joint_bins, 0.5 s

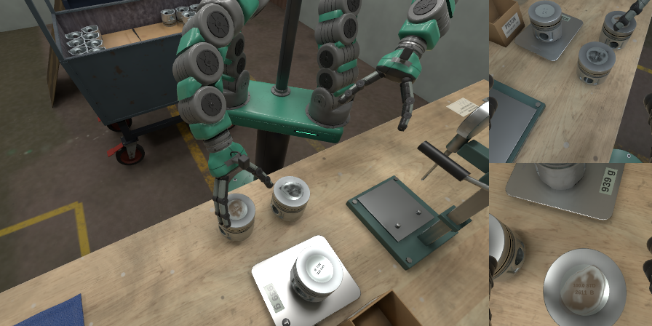R joints 15 4 -24 24 87 23 0, 641 7 145, 32 50 -81, 85 -53 1, 126, tips 0 -75 146, 12 74 147, -12 74 147. L joints 49 -10 21 36 9 15 26, 397 258 276, 70 -31 -64, -41 -91 0, 126, tips 0 75 145, 12 -74 147, -12 -74 147. Camera 946 67 665, -62 -14 -77, -24 97 2

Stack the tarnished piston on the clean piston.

141 129 133 129 118 132 102 255 128 128 128 128 128 128 128 128 128 128 128 128 128 128 128 128 255 128 128 128 128 128 128 128 128 128
